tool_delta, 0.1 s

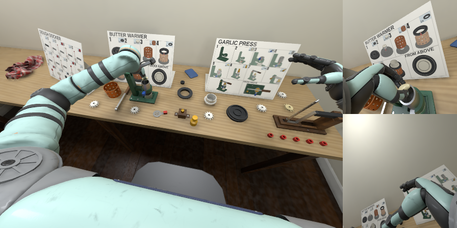R 329 187 268, -90 10 43, 42 -11 90, 81, tips 13 -10 103, 18 89 104, 3 90 105. L -148 401 507, 22 97 10, 44 0 -90, 12, tips 12 -26 104, 18 -49 105, 4 -50 104. Base. Camera 1457, -1 83 56, 100 1 0

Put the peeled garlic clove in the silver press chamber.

R500500500500500500500 L495502510500500500488t502489497i500508498m500502500 B500500500
